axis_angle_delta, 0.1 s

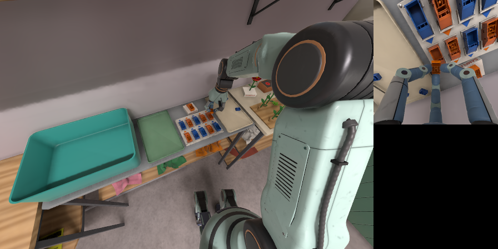R 509 37 62, 8 10 -99, 56 82 12, 16, tips 0 -17 146, 16 9 147, -10 6 146. Camera 50 206 592, 56 -3 -83, -6 -100 0

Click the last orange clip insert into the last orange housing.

position: -1.3 0.6 -0.2; rotation: -0.01 -0.15 0.99 16.9; gripper: 0.1; thumb: 0.0 0.3 -0.1; index: -0.6 -0.4 -0.3; middle: 0.3 -0.2 -0.2
